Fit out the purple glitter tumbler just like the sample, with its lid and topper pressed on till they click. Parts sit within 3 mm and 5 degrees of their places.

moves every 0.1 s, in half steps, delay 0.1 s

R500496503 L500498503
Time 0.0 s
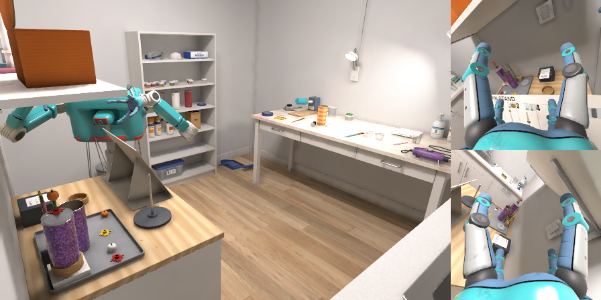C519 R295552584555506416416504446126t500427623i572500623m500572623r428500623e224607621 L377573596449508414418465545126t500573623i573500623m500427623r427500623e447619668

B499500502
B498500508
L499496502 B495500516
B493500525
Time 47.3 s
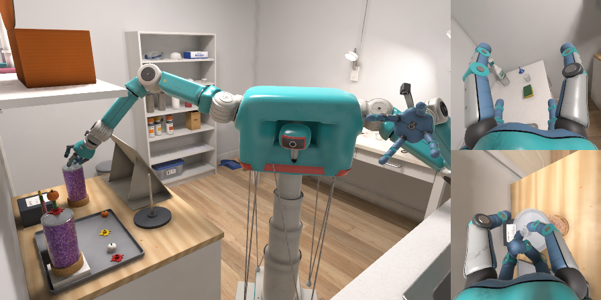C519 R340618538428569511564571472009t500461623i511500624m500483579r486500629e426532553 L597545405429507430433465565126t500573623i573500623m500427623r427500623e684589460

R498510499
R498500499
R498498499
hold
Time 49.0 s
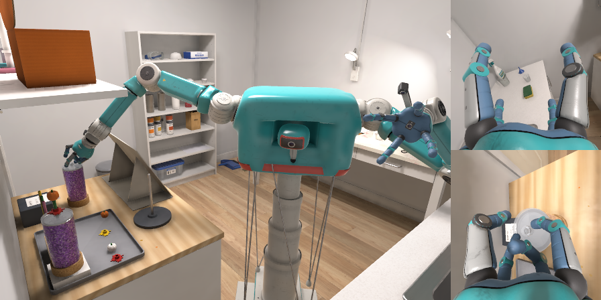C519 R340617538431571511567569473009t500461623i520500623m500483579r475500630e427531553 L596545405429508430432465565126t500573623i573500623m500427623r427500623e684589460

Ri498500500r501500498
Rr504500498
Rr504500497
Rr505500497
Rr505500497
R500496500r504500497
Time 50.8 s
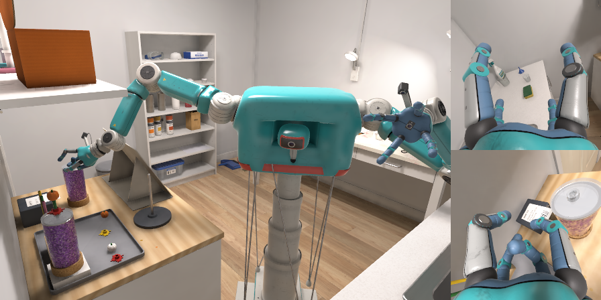C519 R349612514412547492545587517009t500461623i519500623m500483579r482500623e427531553 L596545405429508430432465565126t500573623i573500623m500427623r427500623e684589460

R519492441516472518500
R521490439516472518500
R520490437518472519500
R520490437518472519500
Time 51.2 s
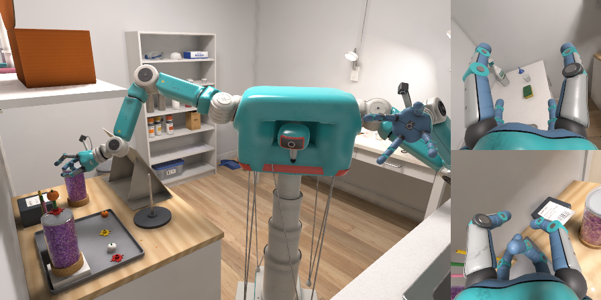C519 R353610500410536478527589536009t500461623i519500623m500483579r482500623e425533549 L596545405429508430432465565126t500573623i573500623m500427623r427500623e684589460

R520488434516472518500
R520488434516472518500
R521486432515472520500
R521484429515472520500
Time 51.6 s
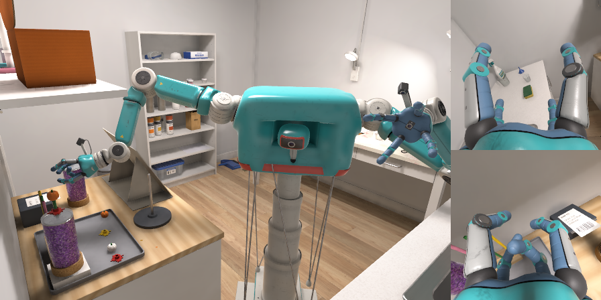C519 R357608487411528465508587549009t500461623i519500623m500483579r482500623e424535545 L596545405429508430432465565126t500573623i573500623m500427623r427500623e684589460

R523484426516472518500
R524482422516470518500
R523478424516472518500
R523476426515474517500
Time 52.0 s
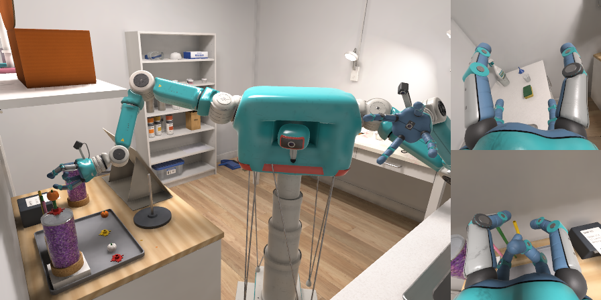C519 R362605470416521449484579559009t500461623i519500623m500483579r482500623e422537541 L596545405429508430432465565126t500573623i573500623m500427623r427500623e684589460

R520478437511478514500
R517482450508482509500
R510488472506490505500
R502494491
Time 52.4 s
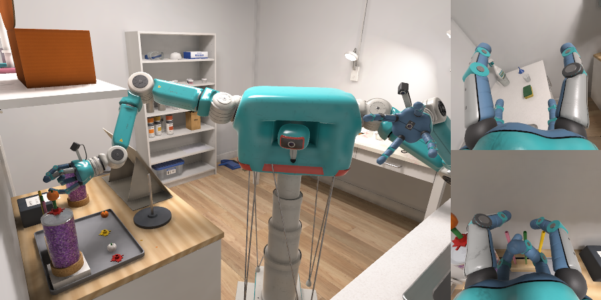C519 R367600455424518437465570562009t500461623i519500623m500483579r482500623e422539537 L596545405429508430432465565126t500573623i573500623m500427623r427500623e684589460

R498498499
hold
hold
hold
Rt500513500i508500500m500503510r492500500
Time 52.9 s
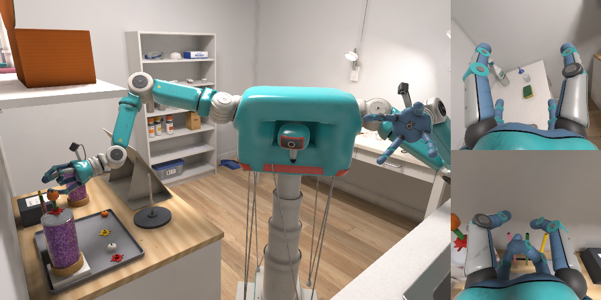C519 R367600454424518437465570562009t500461623i519500623m500483579r482500623e422539537 L596545405429508430432465565126t500573623i573500623m500427623r427500623e684589460

Rm500506514
Rm500507514
Rm500509513
Rm500510513
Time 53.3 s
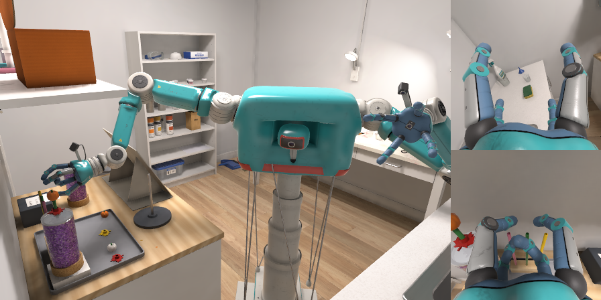C519 R367600454424518437465570562001t500473623i525500623m500487591r475500623e422539537 L596545405429508430432465565126t500573623i573500623m500427623r427500623e684589460

Rm500511512
Rm500512512
Rm500513511
Rm500514510
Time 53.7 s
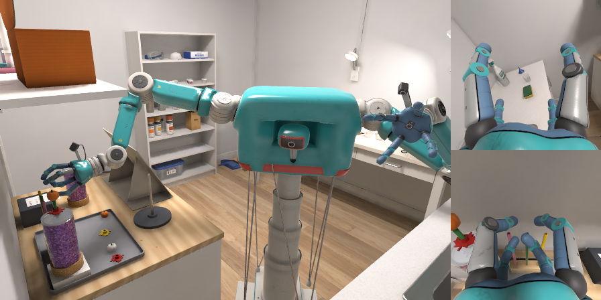C519 R367600454424518437465570562013t500473623i526500623m500499606r474500623e422539537 L596545405429508430432465565126t500573623i573500623m500427623r427500623e684589460

Rm500515509
Rm500515508
Rm500513506
R500498500m500510505
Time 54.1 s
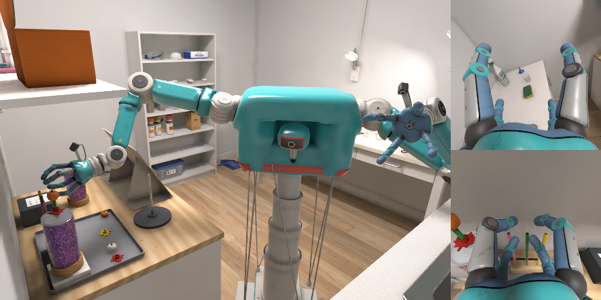C519 R367600454424518437465570562030t500473623i526500623m500516618r474500623e422539537 L596545405429508430432465565126t500573623i573500623m500427623r427500623e684589460

R494502498
R486508492
R477522487e496514466
R474534484
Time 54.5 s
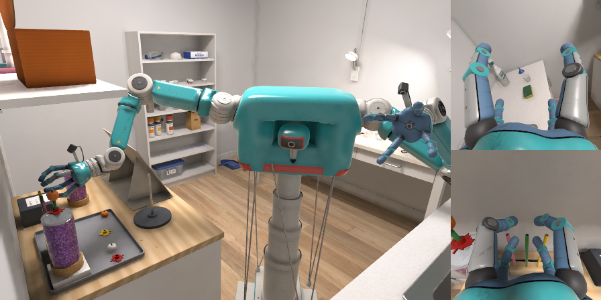C519 R365601453424518437465570562039t500473623i526500623m500526623r474500623e421540535 L596545405429508430432465565126t500573623i573500623m500427623r427500623e684589460

R483540486
R491546498
R497534500499500502500
R499522502
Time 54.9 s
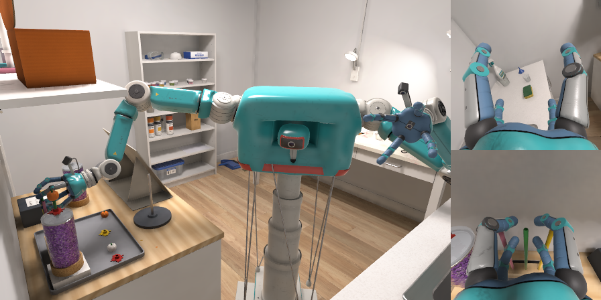C519 R361611450424518437464570562039t500473623i526500623m500526623r474500623e421545527 L596545405429508430432465565126t500573623i573500623m500427623r427500623e684589460

R502510501
hold
hold
hold
hold
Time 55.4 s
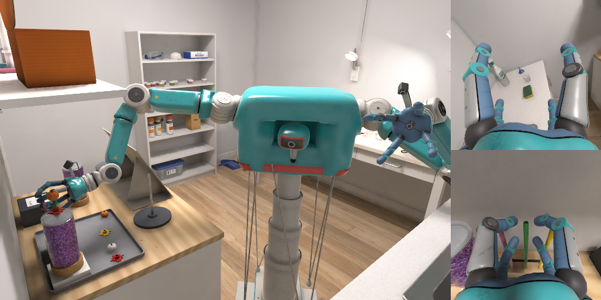C519 R362614450424517437464570562039t500473623i526500623m500526623r474500623e420547525 L596545405429508430432465565126t500573623i573500623m500427623r427500623e684589460

R500498503
R502498504
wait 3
Rm500491501r509500501
hold
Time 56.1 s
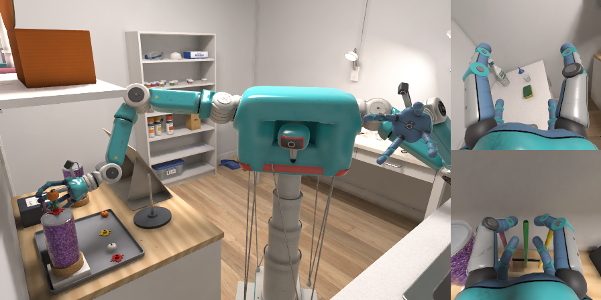C519 R362614451424517437464570562039t500473623i526500623m500526623r474500623e420547525 L596545405429508430432465565126t500573623i573500623m500427623r427500623e684589460

Rm500491501r509500501
Rm500491499r509500499
hold
hold
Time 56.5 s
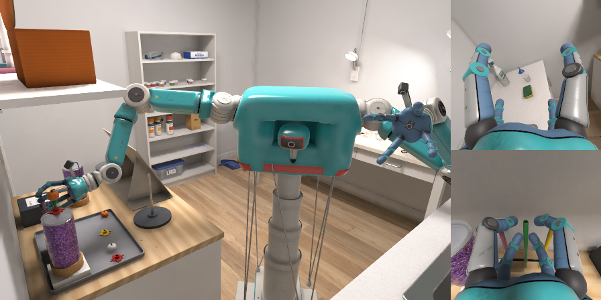C519 R362614451424517437464570562028t500473623i526500623m500515624r485500624e420547525 L596545405429508430432465565126t500573623i573500623m500427623r427500623e684589460

Rm500497499r503500499
Rm500496499r504500499
Rm500495499r505500499
Rm500494498r506500498
Rm500494498r506500498
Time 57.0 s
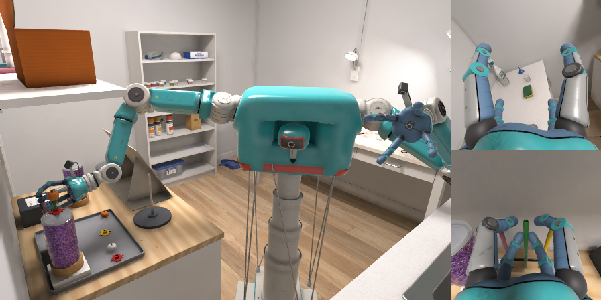C519 R362614451424517437464570562026t500474623i526500623m500512624r488500624e420547525 L596545405429508430432465565126t500573623i573500623m500427623r427500623e684589460

Rm500493497r506500497
R502494501m500494496r506500496
R502482501
R499468502
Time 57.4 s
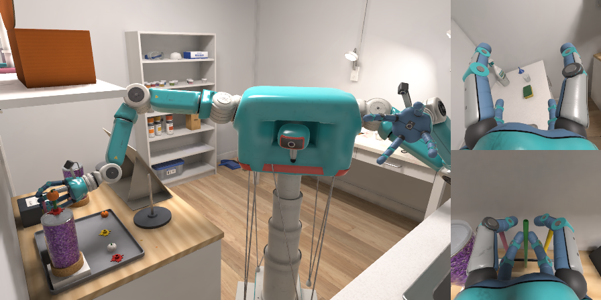C519 R362614451424517437464570562024t500474623i526500623m500511623r488500623e420547525 L596545405429508430432465565126t500573623i573500623m500427623r427500623e684589460

R500444500500502500500
R502426501500506500500
R505424509500514500500
R504432521500520500500
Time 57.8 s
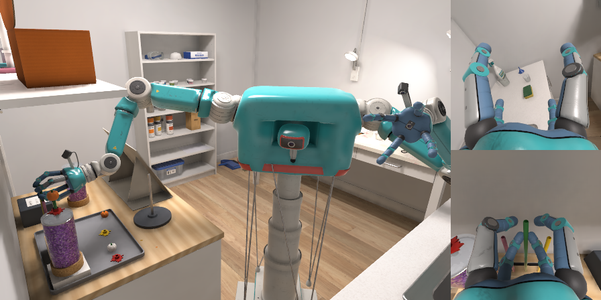C519 R362603451423517439466570563025t500474623i526500623m500511623r489500623e421542531 L596545405429508430432465565126t500573623i573500623m500427623r427500623e684589460

R499436546500526500500
R495440570500532500500
R488448585500532500500
R481458590500532500500
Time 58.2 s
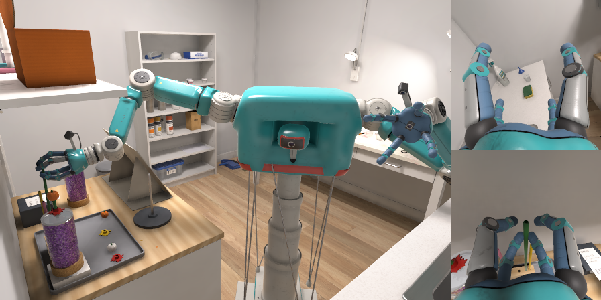C519 R362591458414517452476570567025t500474623i526500623m500511623r489500623e423535540 L596545405429508430432465565126t500573623i573500623m500427623r427500623e684589460

R476466594500532500500
R473468594500532500500
R473468591499530502500e515492543
R474470592499530502500e515494543
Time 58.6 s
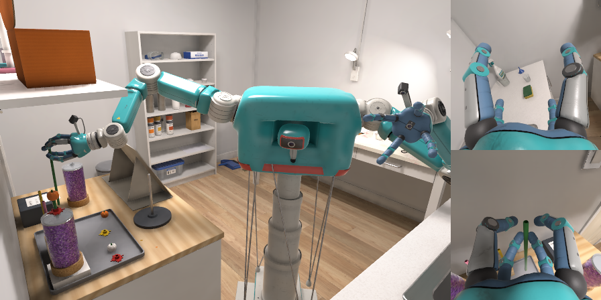C519 R357582479405518474493570571025t500474623i526500623m500511623r489500623e426531551 L596545405429508430432465565126t500573623i573500623m500427623r427500623e684589460

R473470594500530500500
R472468595502528501500
R474466592502528501500
R474464592500528500500
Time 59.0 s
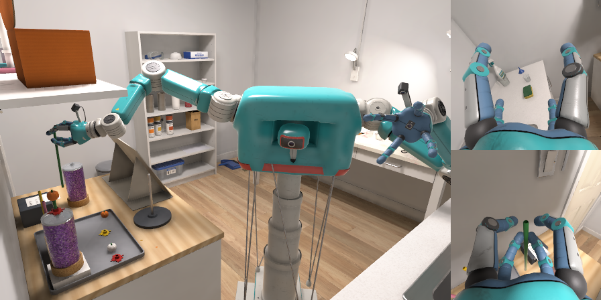C519 R351576500402517496509570571025t500474623i526500623m500511623r489500623e430529560 L596545405429508430432465565126t500573623i573500623m500427623r427500623e684589460

R474464592500526500500e519494533
R475464588500524500500e518498532
R479468581500522500500
R483472566500518500500
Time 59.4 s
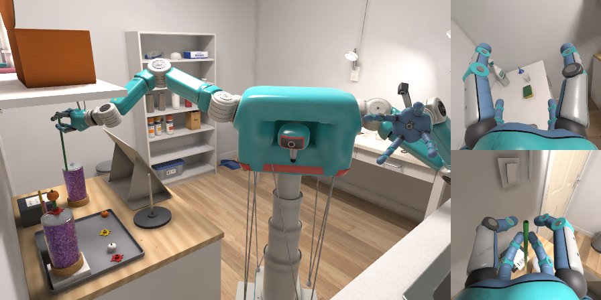C519 R345568523403517518525570567025t500474623i526500623m500511623r489500623e434528567 L596545405429508430432465565126t500573623i573500623m500427623r427500623e684589460

R486480546500512500500
R490488528500506500500
R496494515
hold
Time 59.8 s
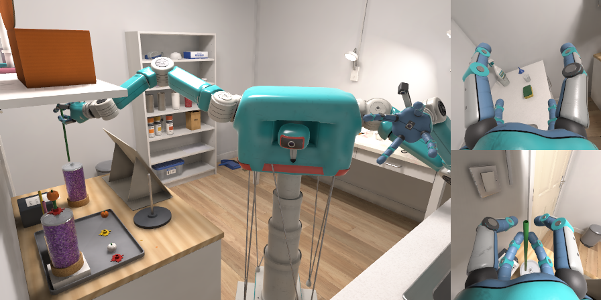C519 R342564534405517527531570564025t500474623i526500623m500511623r489500623e436526570 L596545405429508430432465565126t500573623i573500623m500427623r427500623e684589460

hold
R500498500
hold
hold
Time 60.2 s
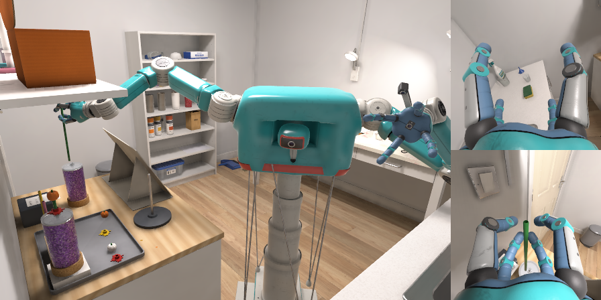C519 R342564534405517527531570564025t500474623i526500623m500511623r489500623e436526570 L596545405429508430432465565126t500573623i573500623m500427623r427500623e684589460

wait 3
R500498503
R501500506
R501502508
R501504508
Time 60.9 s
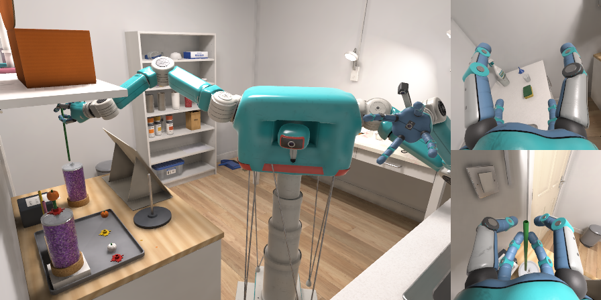C519 R342564535405517527531570564025t500474623i526500623m500511623r489500623e436526570 L596545405429508430432465565126t500573623i573500623m500427623r427500623e684589460

R500504510
R500504510
R501502508
R501504508
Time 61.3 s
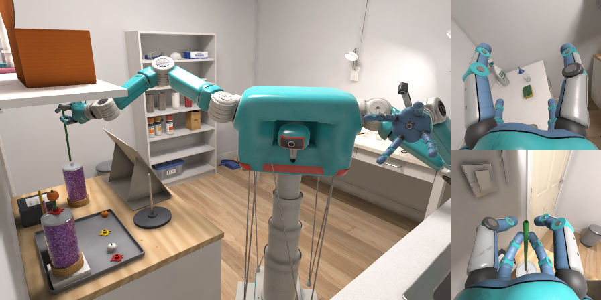C519 R342565537405517527531570564025t500474623i526500623m500511623r489500623e437526571 L596545405429508430432465565126t500573623i573500623m500427623r427500623e684589460

R499506507
R499506504
R499504502
R500502500
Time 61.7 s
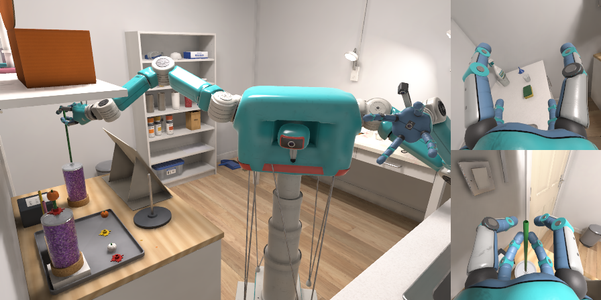C519 R342567538405517527531570564025t500474623i526500623m500511623r489500623e437526571 L596545405429508430432465565126t500573623i573500623m500427623r427500623e684589460

R502502501
R502502501
hold
R499500502
